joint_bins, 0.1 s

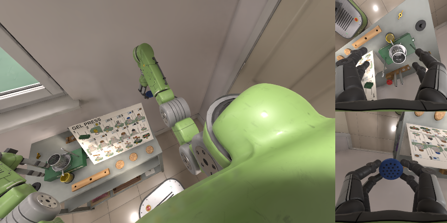R joints 10 15 76 23 117 152 19, 581 -286 312, 0 0 -100, 4 100 0, 41, tips 19 -29 146, 18 28 146, -18 28 146, -18 -29 146. L joints 21 15 59 41 118 151 -36, 559 374 257, 0 0 -100, 69 73 0, 107, tips 18 62 147, 18 -61 147, -18 -62 147, -18 62 146. Torso joints 770. Base. Camera 93 -47 847, 47 -36 -81, -61 -79 0

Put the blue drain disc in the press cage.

128 127 129 128 128 128 128 53 128 128 128 128 128 128 128 128 128 128 128 128 128 127 129 128 128 128 128 218 128 128 128 128 128 128 128 128 128 128 128 128 128 131 149 131
